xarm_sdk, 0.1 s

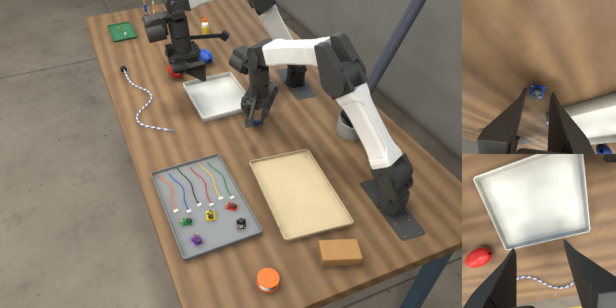R 399 -294 119, -7 -3 -100, -1 100 -3, 75. L 271 -128 15, -16 -27 -95, 76 -64 5, 38. Camera 643 844 834, -21 -70 -68, -95 30 -2
right.set_servo_cartesian([399.1, -294.2, 118.6, -178.2, -4.2, -179.4])
right.set_gripper_position(850)
left.set_servo_cartesian([270.8, -127.7, 14.5, 176.9, 18.3, 48.9])
left.set_gripper_position(432)

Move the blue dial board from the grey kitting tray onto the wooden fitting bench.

left.set_servo_cartesian([270.0, -125.9, 14.7, 177.4, 18.1, 49.1])
